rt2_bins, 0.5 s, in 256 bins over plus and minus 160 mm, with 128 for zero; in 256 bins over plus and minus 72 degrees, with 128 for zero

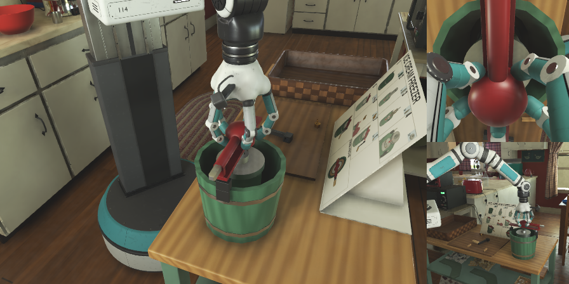R 701 0 231, 1 1 -100, -96 28 -1, 52, tips 0 -34 146, 32 -10 147, 20 27 146, -20 28 146, -32 -11 146. Camera 1132 -288 572, -73 38 -57, 49 87 -4

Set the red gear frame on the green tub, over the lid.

0 128 128 113 128 128 128 194 128 128 128 128 128 128 128 128 128 128 128 128 128 128 128
